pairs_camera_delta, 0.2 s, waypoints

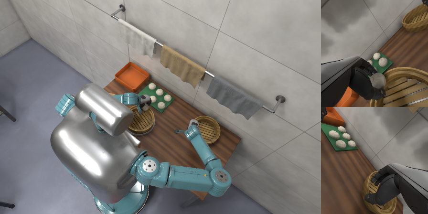R 183 146 1361, -6 50 87, 39 -79 48, 36, tips 15 21 125, 21 72 125, 4 72 125. L -101 -3 1451, -5 50 86, -67 62 -41, 44, tips 16 -15 125, 21 -74 126, 4 -74 126. Base. Camera 1372, 6 -50 -87

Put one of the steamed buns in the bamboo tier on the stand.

R: position x=-1 y=-1 z=+0 rotation rx=-0.1 ry=+0.4 rz=+0.7 grip=+1 thumb thumb_x=+0 thumb_y=+1 thumb_z=-1 index index_x=+0 index_y=-1 index_z=+0 middle middle_x=+0 middle_y=-1 middle_z=+0 | L: position x=+0 y=+29 z=-16 rotation rx=+0.4 ry=-3.7 rz=-5.4 grip=-14 thumb thumb_x=+0 thumb_y=-5 thumb_z=+0 index index_x=+0 index_y=+3 index_z=+0 middle middle_x=+0 middle_y=+2 middle_z=+0 | base forward=+1 left=+0 turn_left=+0.0
